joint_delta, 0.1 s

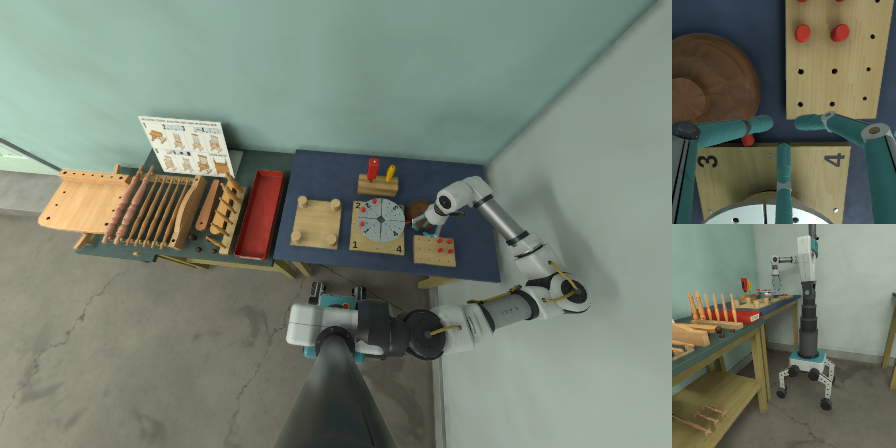R joints 91 75 -90 111 -92 89 67, 433 -338 933, 0 -1 -100, -86 51 -1, 26, tips 0 -20 199, 17 10 199, -17 10 200. Torso joints 353. Base. Camera 63 -5 1852, 36 4 -93, 11 -99 -1

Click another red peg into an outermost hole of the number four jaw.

R513438478448491491767499t500501500i500500500m501500500 B500500500
